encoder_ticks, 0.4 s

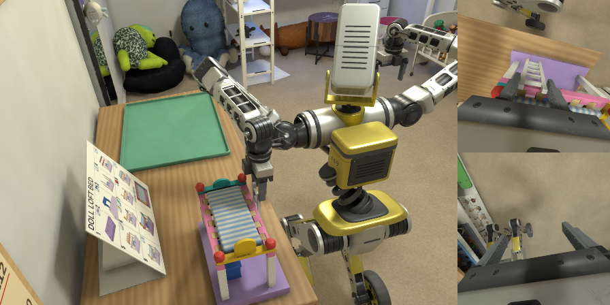R joints -4 115 28 116 -58 97 -145, 320 -338 220, 0 0 -100, 0 -100 0, 110. L joints 146 38 19 136 45 78 73, -114 351 193, 0 3 -100, -100 0 0, 53. Torso joints 235. Base. Camera -860 567 913, 79 -15 -60, -24 -97 -8
1997,3356,2361,3367,1392,3157,401,110,3708,2483,2259,3601,2558,2934,2881,53,235,0,0,2048

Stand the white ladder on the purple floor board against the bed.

1997,3356,2361,3366,1392,3157,401,110,3709,2488,2275,3613,2573,2917,2875,44,235,0,0,2048
